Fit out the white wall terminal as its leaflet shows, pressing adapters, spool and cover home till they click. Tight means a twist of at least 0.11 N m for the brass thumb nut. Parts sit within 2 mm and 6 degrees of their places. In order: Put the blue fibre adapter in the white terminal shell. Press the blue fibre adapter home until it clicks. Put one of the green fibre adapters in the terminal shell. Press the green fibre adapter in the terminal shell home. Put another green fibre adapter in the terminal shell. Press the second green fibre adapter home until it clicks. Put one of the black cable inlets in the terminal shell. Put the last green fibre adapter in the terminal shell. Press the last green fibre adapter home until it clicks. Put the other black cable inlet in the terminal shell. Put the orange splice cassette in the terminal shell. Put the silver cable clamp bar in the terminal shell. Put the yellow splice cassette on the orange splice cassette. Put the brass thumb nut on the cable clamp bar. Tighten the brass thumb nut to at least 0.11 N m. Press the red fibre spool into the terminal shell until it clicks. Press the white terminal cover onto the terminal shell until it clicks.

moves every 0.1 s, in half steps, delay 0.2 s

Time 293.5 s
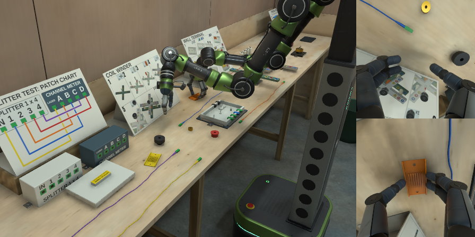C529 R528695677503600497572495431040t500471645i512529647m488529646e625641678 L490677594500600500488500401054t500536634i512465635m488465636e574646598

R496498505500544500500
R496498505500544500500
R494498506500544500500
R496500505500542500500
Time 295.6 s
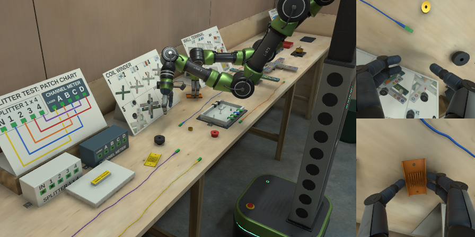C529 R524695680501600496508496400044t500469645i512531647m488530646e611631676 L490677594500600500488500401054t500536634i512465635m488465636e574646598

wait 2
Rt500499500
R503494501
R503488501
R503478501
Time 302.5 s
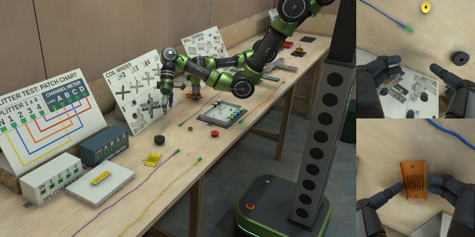C529 R525698679499599514510514402045t500469630i512531632m488531631e611630671 L490677594500600500488500401054t500536634i512465635m488465636e574646598

Rt500506498i500494498m500494498
hold
Rt500504499i500496499m500496499
Rt500505499
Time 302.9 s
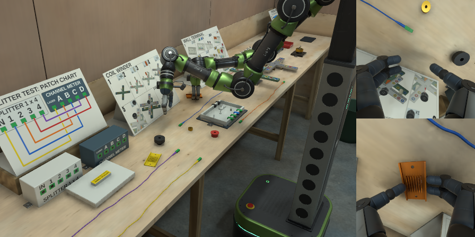C529 R525699679499599514510515402036t500474628i512527630m488527630e611630671 L490677594500600500488500401054t500536634i512465635m488465636e574646598

Ri500496500m500496500
R503494501
R503490501i500496499
R503482501t500506498m500496499
R503476501
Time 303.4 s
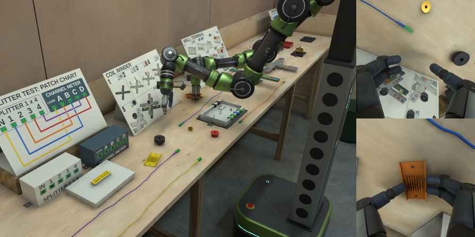C529 R525698679499599515510515402035t500474629i512526630m488526630e611630671 L490677594500600500488500401054t500536634i512465635m488465636e574646598

R503468501
R503460501
R503454501
R503448501
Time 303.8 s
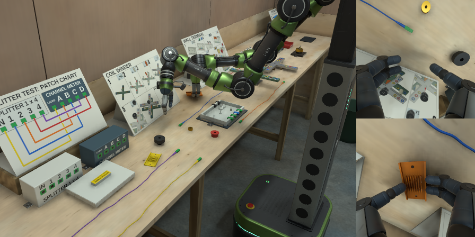C529 R525694679498599515510515402035t500474629i512526630m488526630e612631671 L490677594500600500488500401054t500536634i512465635m488465636e574646598

R503450501
R503454501
R503468501
hold
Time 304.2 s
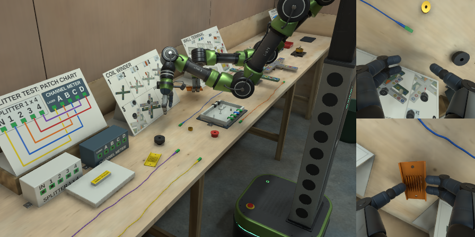C529 R525686679498599515510515402035t500474629i512526630m488526630e612632671 L490677594500600500488500401054t500536634i512465635m488465636e574646598

hold
hold
hold
R509488489500494500500 L507484478
R515476476498488501500 L511470455501502502500
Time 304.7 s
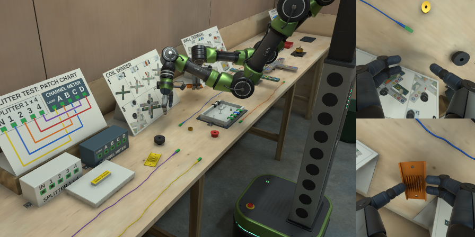C529 R525684679499599515510515402035t500474629i512526630m488526630e612631671 L490677594500600500488500401054t500536634i512465635m488465636e574646598

R523472458498482501500 L518452426501504502500
R528472445497478499500 L524440405500506500500
R531480439497474499500 L526432394500506500500
R533486437497472499500 L525430390500506500500
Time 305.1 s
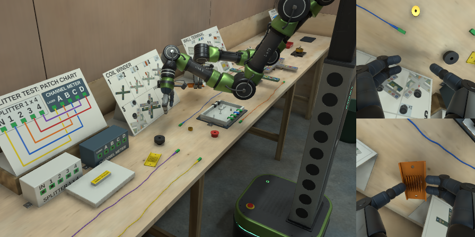C529 R527680673497599514518514403035t500474629i512526630m488526630e616634670 L492671584500600500486500401054t500536634i512465635m488465636e575646594

R531492439498472501500 L526430387500508500500
R532496440500472500500 L527430389500508500500
R533496437500472500500 L527430389500508500500
R533496437500474500500 L527430389500506500500
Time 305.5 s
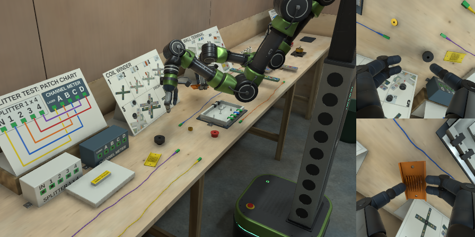C529 R531679664495599512532513406035t500474629i512526630m488526630e621637668 L495661568500600501482501402054t500536634i512465635m488465636e574646590

R533496437498474501500 L527430389500506500500
R533498437498472501500 L529430387500506500500
R533498437498472501500 L527428389500508500500
R533498437500472500500t500507497i500497500 L530428389500508500500
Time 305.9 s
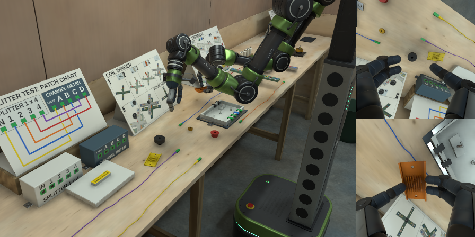C529 R537678654493599511546513412035t500474629i512526630m488526630e626640665 L499650549500600502478502402054t500536634i512465635m488465636e571645583

R533496437500472500500 L530428389500508500500
R533498437500472500500 L530428389498508501500
R535498436501472502500 L530430389498508501500
R535500436501472502500 L530430389498506501500
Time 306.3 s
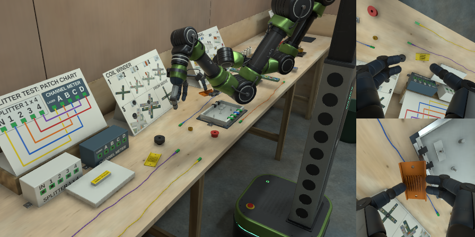C529 R542678643492599510559513421035t500474629i512526631m488526630e631642663 L503638531500600503474503403054t500536634i512465635m488465636e567641573

R535504434501472502500 L530430389498506501500
R535512434502472503500 L530428389498508501500
R535524429504472502500 L530430389497508499500
R535538429505474504500 L530432394496508501500
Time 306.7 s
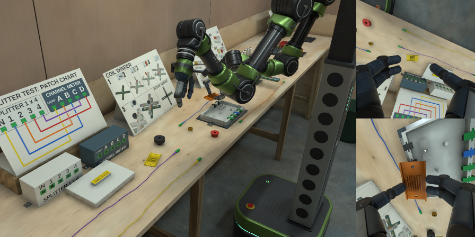C529 R547679632489599509571514431035t500474629i512526631m488526630e636644661 L507627512500600502470502405054t500536634i512465635m488465636e563635562

R531544439507478503500 L527442410
R527542453504482502500 L521454431497504502500
R517528472 L514470460
L507484481498502501500
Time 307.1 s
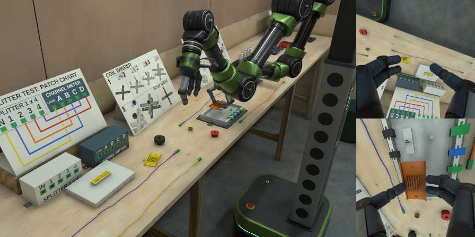C529 R552685621486598511580518443035t500474629i512526631m488526630e640645659 L512617496500600501466501406054t500536634i512465635m488465636e560627549

hold
hold
hold
hold
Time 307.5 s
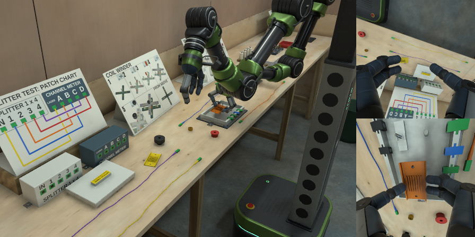C529 R553687619486598511582518445035t500474629i512526631m488526630e642645659 L512614492500600500465500406054t500536634i512465635m488465636e560624545

R496506498499498498500
R491514497
R489516495 L504498502
R492512496499500498500
R496508498
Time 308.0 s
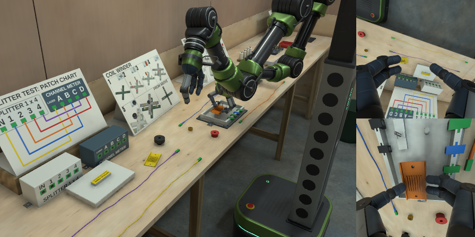C529 R552688618486598510582517446035t500474629i512526631m488526630e641645658 L512614492500600500465500406054t500536634i512465635m488465636e560624545

R499506498
R502506499
R503506501
hold
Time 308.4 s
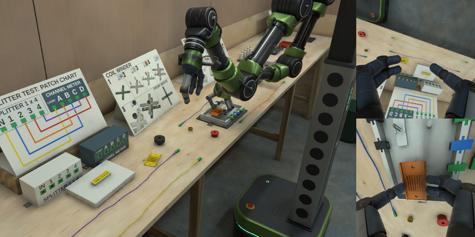C529 R551691618487599510583516446035t500474629i512526631m488526630e640644657 L512614492500600500465500406054t500536634i512465635m488465636e560624546

hold
R503500501
hold
hold
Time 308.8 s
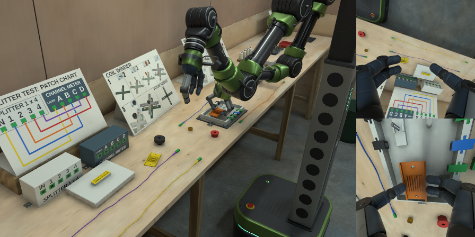C529 R551691618487599510583516446035t500474629i512526631m488526630e640644658 L512614492500600500465500406054t500536634i512465635m488465636e560624546

hold
R503504501
R503508501
R503512501
R503512501
R503514501
R503514501
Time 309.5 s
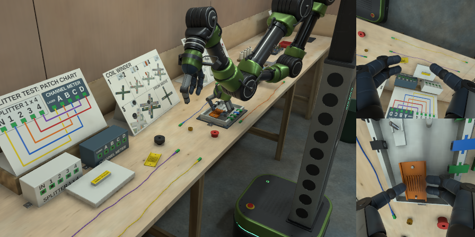C529 R551693618487599510583516446035t500474629i512526631m488526630e640644658 L512614492500600500465500406054t500536634i512465635m488465636e560624545

hold
hold
hold
R503500501t500505497m500498500
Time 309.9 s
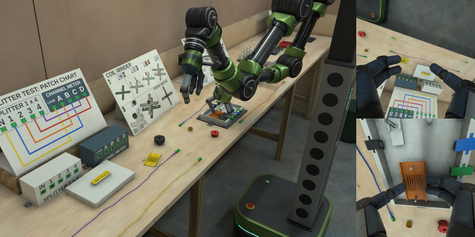C529 R551695618487599510583516446035t500474629i512526631m488526630e640644658 L512614492500600500465500406054t500536634i512465635m488465636e560624546

R503498501t500502499i500499500m500499500
R503496501t500499500i500501500m500501500
R503494501
R503490501t500497500i500502500m500503500
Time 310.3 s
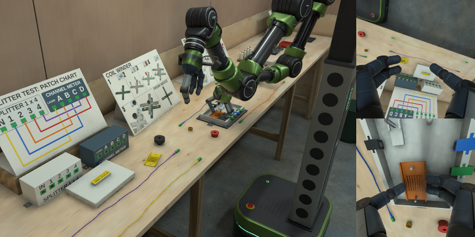C529 R551695618487599510583516446035t500474629i512527631m488526631e640644658 L512614492500600500465500406054t500536634i512465635m488465636e560624546

R503486501t500496500i500503500m500504500
R503478501t500493503i500507502m500508503
R503470501t500494503
R503454501i500504502m500504502
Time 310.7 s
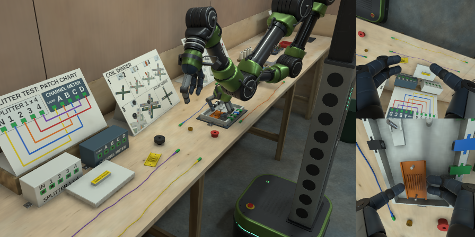C529 R551693618487599510583516446041t500471629i512529631m488529631e640644658 L512614492500600500465500406054t500536634i512465635m488465636e560624545

R503440501t500498501
R503428501
R503426501
R503446501
